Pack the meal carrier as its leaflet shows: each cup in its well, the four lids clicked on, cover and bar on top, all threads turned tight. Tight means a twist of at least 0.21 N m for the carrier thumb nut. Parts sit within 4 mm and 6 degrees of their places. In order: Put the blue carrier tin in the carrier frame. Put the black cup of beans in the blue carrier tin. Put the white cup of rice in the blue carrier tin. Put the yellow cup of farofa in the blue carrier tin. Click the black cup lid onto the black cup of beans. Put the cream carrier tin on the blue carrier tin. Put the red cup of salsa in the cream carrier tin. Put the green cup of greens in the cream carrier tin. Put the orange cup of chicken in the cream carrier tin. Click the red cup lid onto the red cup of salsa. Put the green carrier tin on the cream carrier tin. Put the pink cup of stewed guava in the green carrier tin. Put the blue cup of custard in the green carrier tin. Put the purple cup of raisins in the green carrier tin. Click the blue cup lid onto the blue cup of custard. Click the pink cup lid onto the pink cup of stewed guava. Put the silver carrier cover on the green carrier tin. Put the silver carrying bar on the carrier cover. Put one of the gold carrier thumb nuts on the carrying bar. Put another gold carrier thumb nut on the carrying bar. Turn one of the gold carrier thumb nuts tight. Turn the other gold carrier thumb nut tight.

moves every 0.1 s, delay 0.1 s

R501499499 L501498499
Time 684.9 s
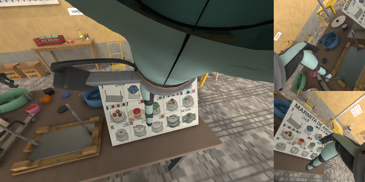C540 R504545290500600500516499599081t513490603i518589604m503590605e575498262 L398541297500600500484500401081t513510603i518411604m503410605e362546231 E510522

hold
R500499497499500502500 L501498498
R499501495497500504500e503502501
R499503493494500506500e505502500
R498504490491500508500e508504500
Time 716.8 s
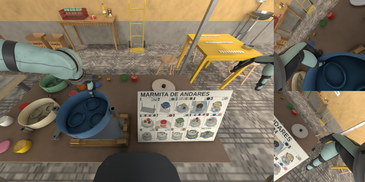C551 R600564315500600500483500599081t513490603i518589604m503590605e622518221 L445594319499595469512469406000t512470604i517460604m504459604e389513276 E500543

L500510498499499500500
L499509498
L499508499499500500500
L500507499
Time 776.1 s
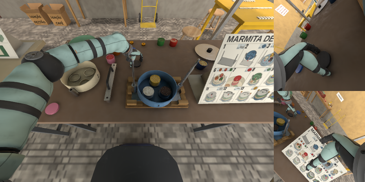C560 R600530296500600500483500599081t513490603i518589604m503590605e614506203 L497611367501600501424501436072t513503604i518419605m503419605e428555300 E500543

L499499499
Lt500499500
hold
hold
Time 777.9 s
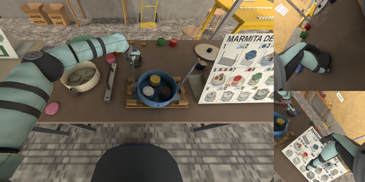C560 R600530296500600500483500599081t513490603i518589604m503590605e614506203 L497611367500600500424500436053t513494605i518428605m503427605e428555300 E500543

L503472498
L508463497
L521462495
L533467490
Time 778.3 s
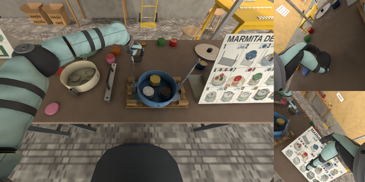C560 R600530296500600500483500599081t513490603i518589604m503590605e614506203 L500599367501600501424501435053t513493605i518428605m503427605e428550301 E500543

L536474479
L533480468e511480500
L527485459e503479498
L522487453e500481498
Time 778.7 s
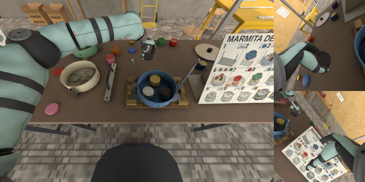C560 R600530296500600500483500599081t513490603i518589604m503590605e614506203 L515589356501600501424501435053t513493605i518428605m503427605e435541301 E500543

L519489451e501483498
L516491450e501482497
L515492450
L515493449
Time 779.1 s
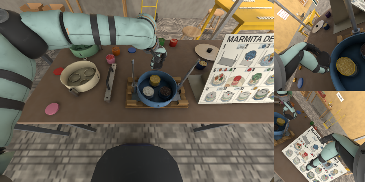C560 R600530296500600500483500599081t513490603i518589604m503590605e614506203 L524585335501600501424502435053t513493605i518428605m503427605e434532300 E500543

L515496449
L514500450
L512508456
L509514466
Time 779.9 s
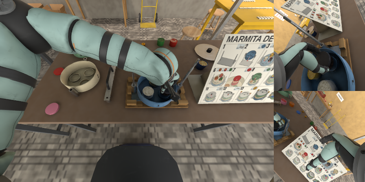C560 R600530296500600500483500599081t513490603i518589604m503590605e614506203 L532592307501600500423501436053t513493605i518428605m503427605e442528299 E500543

hold
hold
L499502499501500500500
L499507499
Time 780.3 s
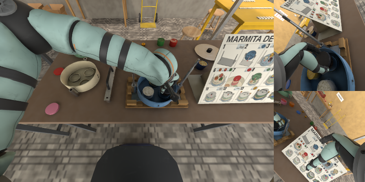C560 R600530296500600500483500599081t513490603i518589604m503590605e614506203 L532592307501600500423501436053t513493605i518428605m503427605e442528299 E500543

L499508499
L499508499
L499507498
L499505499501500500500
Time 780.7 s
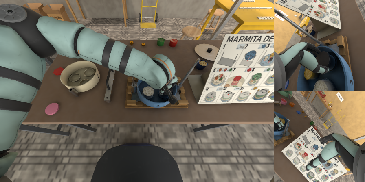C560 R600530296500600500483500599081t513490603i518589604m503590605e614506203 L532596306501600501423501436053t513493605i518428605m503427605e443531300 E500543

L499502499
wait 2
Lt500490499i499507500
Lt500497500i500502500m500501500
Lt500501500i500499500m500499500
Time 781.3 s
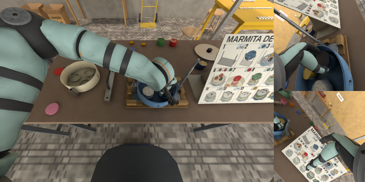C560 R600530296500600500483500599081t513490603i518589604m503590605e614506203 L532597306501600502423502436054t513494604i518428605m503427605e443532300 E500543

Lt500501500i500499500m500498500
Lt500501500i500498500m500498500
Lt500502500i500498500m500497500
Lt500503500i500497500
Li500497500
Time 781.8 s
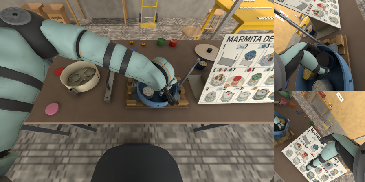C560 R600530296500600500483500599081t513490603i518589604m503590605e614506203 L532597306501600502423502436058t512496604i518425605m503425605e443532300 E500543

Li500498500
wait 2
L499495499
L499491499
L499490499
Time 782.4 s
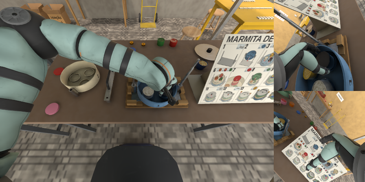C560 R600530296500600500483500599081t513490603i518589604m503590605e614506203 L532597306501600502423502436063t512498604i518423605m503423605e443532300 E500543

L500490499
L500493499
hold
hold
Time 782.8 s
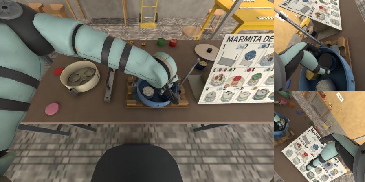C560 R600530296500600500483500599081t513490603i518589604m503590605e614506203 L533594307501600502423502436063t512498604i518423605m503423605e443529299 E500543

L498497500t500497500i499504500m500503500
L497495500t500491500i499510500m500508500
Lt500488500i500513500m500512500
Lt500493500i500508500m500508500
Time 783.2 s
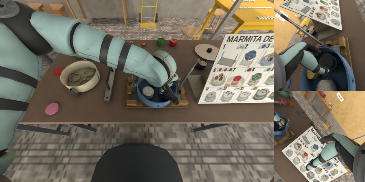C560 R600530296500600500483500599081t513490603i518589604m503590605e614506203 L532593307501600502423502436052t513493604i517429605m503428605e442529299 E500543

Lt501492500i500505500m500502500
Lt501500500m500502500
Lt500497500i500503500m500504500
L499498499t500494499i500505499m500503499
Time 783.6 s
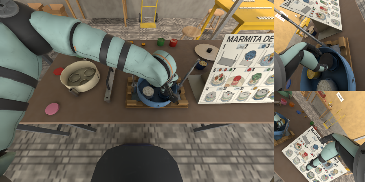C560 R600530296500600500483500599081t513490603i518589604m503590605e614506203 L532593307501600502423502436039t513487605i518436605m503434605e442529299 E500543

Lt501482497i500512498m500506499
Lt500499500i500501500m500501500
L499501499i500496501
L499504499
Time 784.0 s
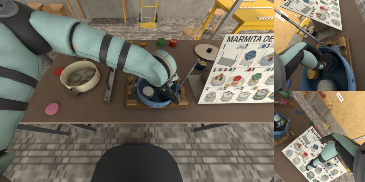C560 R600530296500600500483500599081t513490603i518589604m503590605e614506203 L532593307501600502423502436025t513478604i518442604m503438605e442529299 E500543

L499505499
L499504499
L499501500
L500499501
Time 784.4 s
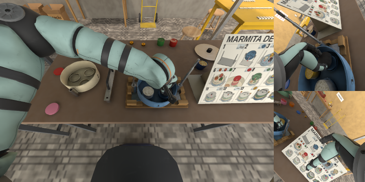C560 R600530296500600500483500599081t513490603i518589604m503590605e614506203 L532595307501600502423501436033t513484604i518437605m503438605e442530300 E500543

L500499502
L500499502
L500498502
hold
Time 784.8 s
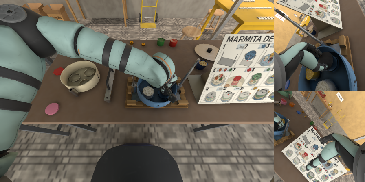C560 R600530296500600500483500599081t513490603i518589604m503590605e614506203 L532595308501600502423501436034t513484604i518437605m503438605e442531300 E500543

L499497499
L498497498
L498498496
L498500496
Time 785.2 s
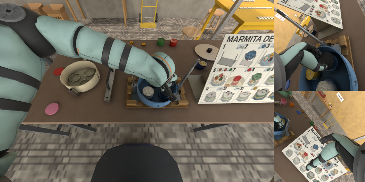C560 R600530296500600500483500599081t513490603i518589604m503590605e614506203 L532595308501600502423502436034t513484604i518437605m503438605e442531300 E500543

L499503497
L499504498
L499504499
L499505499
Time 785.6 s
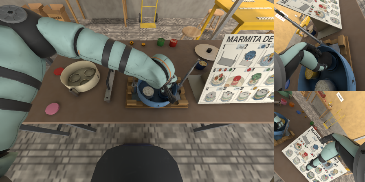C560 R600530296500600500483500599081t513490603i518589604m503590605e614506204 L532596308501600502423502436034t513484604i518437605m503438605e442531300 E500543

hold
hold
hold
L499499499t500503500i500498500m500498500
L499491499t500503501e501491498
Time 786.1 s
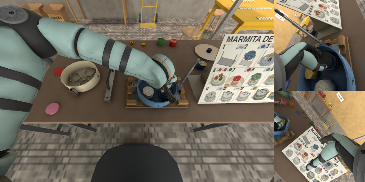C560 R600530296500600500483500599081t513490603i518589604m503590605e614506204 L532596308501600501423501436034t513484604i517437605m503438605e443531300 E500543

L499477500e499483496
L499464499t500501500
L499455498t500499500
L499451498
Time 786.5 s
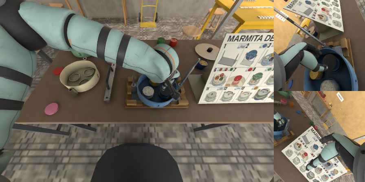C560 R600530296500600500483500599081t513490603i518589604m503590605e614506203 L532587307501600502423502436038t512487605i518435605m503436605e441524298 E500543

L499450499
L500450500
L500450500
L499450499
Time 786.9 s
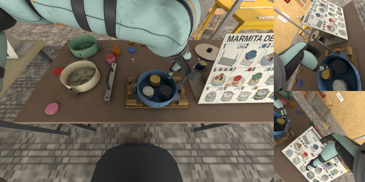C560 R600530296500600500483500599081t513490603i518589604m503590605e614506203 L532565307501600502423502436038t513486605i518435605m503436605e440512293 E500543

L499450499
L499451499
L499455499
L499461499
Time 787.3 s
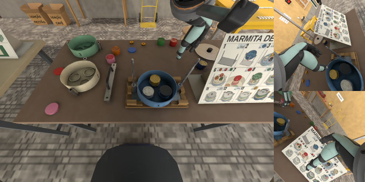C560 R600530296500600500483500599081t513490603i518589604m503590605e614506203 L532544307501600502423502436037t513486605i518435605m503436605e439503288 E500543

L499472499
L499482499
L499491499
hold
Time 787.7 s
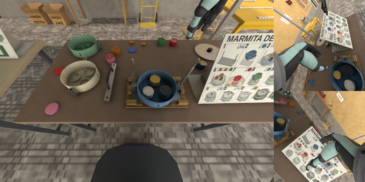C560 R600530296500600500483500599081t513490603i518589604m503590605e614506203 L532531307501600502423501436037t513486605i518435605m503436605e440499285 E500543

hold
hold
B502497500
B508489500
B516477500
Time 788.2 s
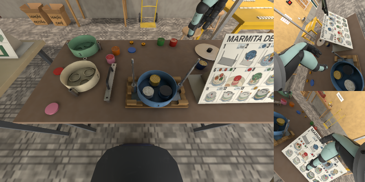C560 R600529296500600500483500599081t513490603i518589604m503590605e614506204 L532531307501600502423502436037t513486605i518435605m503436605e441499285 E500543

B524466500
B530458500
L504500502 B532454500
B532454501
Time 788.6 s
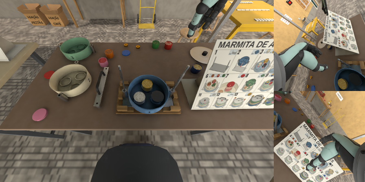C560 R601530297501600500483501599081t513490603i518589604m503590605e615506205 L533531308501600502423502436037t513486605i518435605m503436605e442499286 E500543

B530457501
B526463500
B519473500
B511485500
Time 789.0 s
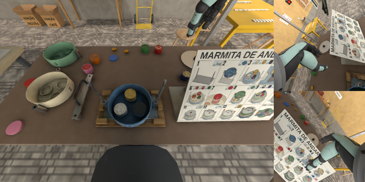C560 R600530296500600500483500599081t513490603i518589604m503590605e613506203 L532531307500600502423501436037t513486605i518435605m503436605e439499284 E500543

hold
hold
hold
hold
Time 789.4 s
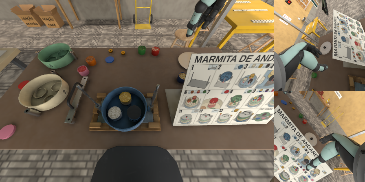C560 R599529295501600500483500599081t513490603i518589604m503590605e613506203 L531531307501600502423502436037t513486605i518435605m503436605e439498284 E500543

hold
hold
hold
hold
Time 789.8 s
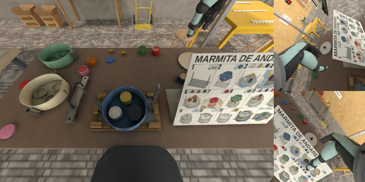C560 R600530296500600499483501599081t513490603i518589604m503590605e613506203 L532531307500600501423501436037t513486605i518435605m503436605e440499285 E500543

hold
hold
L496494501500498500500t500495500i500505500m500505500
L490490503499496501500
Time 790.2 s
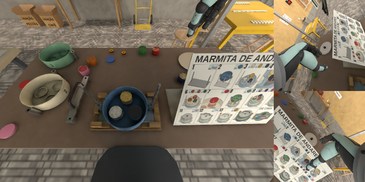C560 R600530296500600500483500599081t513490603i518589604m503590605e614506203 L532531307501600502423502436037t513486605i518435605m503436605e441499285 E500543

L477491506499493501500t500495500i500505500m500505500
L464496508499490501500t500495500i500505500m500505500
L456503511498488501500t500497499i500502500m500501500
L454508513497486501500t501487497i500508498m500504499
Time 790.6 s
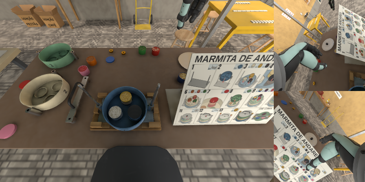C560 R600530296500600500483500599081t513490603i518589604m503590605e614506203 L523528310499600500430500428026t513480605i517441605m503441605e433497283 E500543

L455512512497485502500t500497499i500502500m500501500
L455514510497486502500t501490497i500506498m500504499
L455514509497488502500t499505501i500498501m500500501
L456514509498489502500
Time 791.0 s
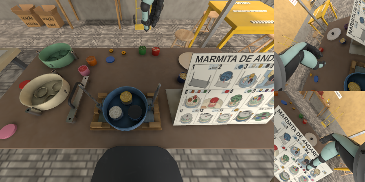C560 R600530296500600500483500599081t513490603i518589604m503590605e614506203 L503534316499600496447496415015t513473603i517446604m503444605e419498280 E500543

L456515508498489502500t499506502
L456516508498489501500
L456515508498490501500
L456515507498490502500
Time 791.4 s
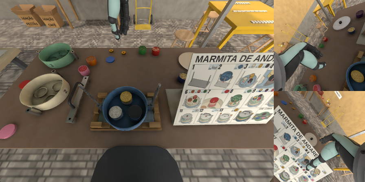C560 R600530296500600500483500599081t513490603i518589604m503590605e614506203 L484541320498600492462492408020t512477604i517444605m503444606e405502277 E500543

L456515506498490502500
L456515506497490501500
L456515507498489501500
L456515506498489502500
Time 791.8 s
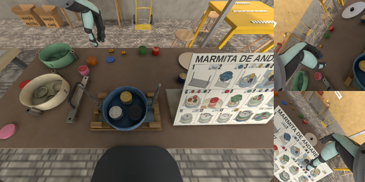C560 R600530296500600500483500599081t513490603i518589604m503590605e614506203 L465548323498599489477488403020t512477605i517444605m503444606e393507271 E500543

L456514505498490501500
L455515505498490500500e482510484
L456515505498489500500
L456515505498489500500
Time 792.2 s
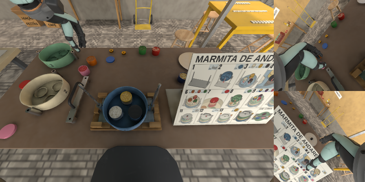C560 R600530296500600500483500599081t513490603i518589604m503590605e614506203 L445556326500599485493485401020t512477605i517444605m503444606e384512264 E500543

L455515505498490500500
L455515504498490500500
L456515503498490500500
L456515503498489500500
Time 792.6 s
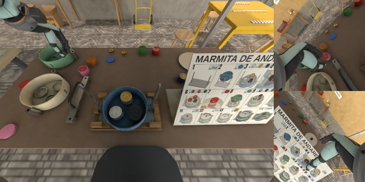C560 R600530296500600500483500599081t513490603i518589604m503590605e614506203 L426563329503598482509482402020t512477605i517444605m503444606e377518257 E500543

L456515502498489500500
L456515502498490501500
L456515502498490500500
L456516502498489500500
